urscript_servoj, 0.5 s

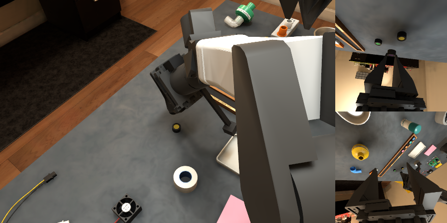R joints 10 -10 100 84 66 -34, 255 -217 184, 2 42 -91, -71 64 29, 75. L joints 43 11 114 21 113 28, 391 57 55, 64 -6 -76, 12 99 2, 20. Camera 139 364 531, 42 -47 -78, -78 -62 -5
servoj([0.1737, -0.1757, 1.7451, 1.4711, 1.1450, -0.5894]) # right
rq_move(0) # right
servoj([0.7490, 0.1916, 1.9830, 0.3734, 1.9725, 0.4949]) # left
rq_move(188) # left

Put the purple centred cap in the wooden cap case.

servoj([1.0396, 0.2584, 1.8630, 0.5518, 2.1087, 0.7749]) # left
rq_move(199) # left
